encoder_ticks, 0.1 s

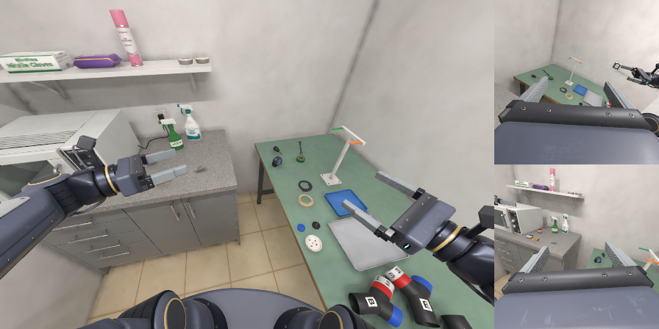R joints 25 -36 -16 131 67 68 60, 311 -249 1309, 81 58 -7, 58 -78 22, 110. L joints 23 -20 -6 120 70 76 84, 360 207 1331, 60 -80 -7, -77 -60 23, 110. Torso joints 584. Base. Camera 55 6 1605, 74 5 -67, 7 -100 0
2330,1639,1870,3544,2809,2827,2728,110,2304,1821,1978,3416,2843,2908,3009,110,584,0,0,2048

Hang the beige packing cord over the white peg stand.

2330,1638,1870,3544,2809,2827,2728,110,2305,1820,1977,3416,2843,2909,3009,110,584,49,5,2045
